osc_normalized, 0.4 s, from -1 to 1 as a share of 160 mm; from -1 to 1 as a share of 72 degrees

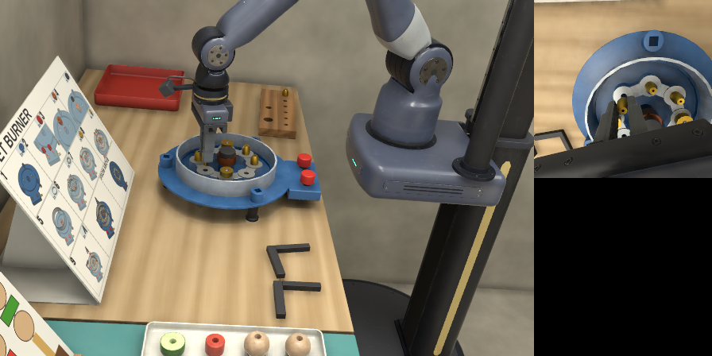R 501 135 113, 0 0 -100, 29 -96 0, 16. Base. Camera 486 1201 701, -9 -86 -51, -99 4 11

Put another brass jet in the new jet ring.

[-0.003, 0.000, -0.022, 0.000, 0.000, 0.000, 1.00, 0.000, 0.000, 0.000]
